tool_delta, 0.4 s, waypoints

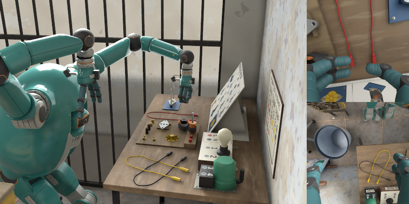R -230 471 1160, 0 100 0, 22 0 98, 126, tips 0 -75 146, 12 74 147, -12 74 147. L 162 683 1727, 1 100 -4, 45 3 89, 24, tips 0 22 129, 12 -20 130, -12 -20 130. Base. Camera 778, 0 37 93, 100 1 0

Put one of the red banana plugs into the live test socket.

R500500500 L479552546499490469502t500501501i500499501m500499501 B500500500
